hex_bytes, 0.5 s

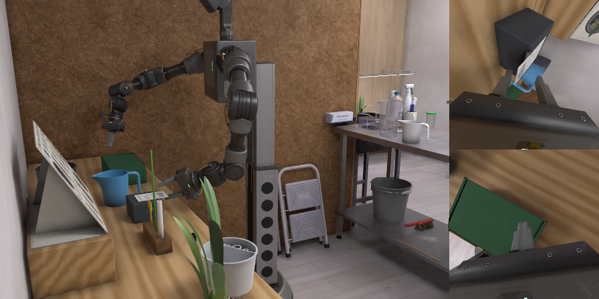R -582 471 2100, -19 90 -39, -90 0 44, 0. L -237 534 1563, -92 35 17, -38 -91 -18, 48. Base. Camera 624, 0 23 97, 100 2 0

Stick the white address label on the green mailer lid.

800800800800800800FFF8007FE8047F87FE7FEEA7800800800
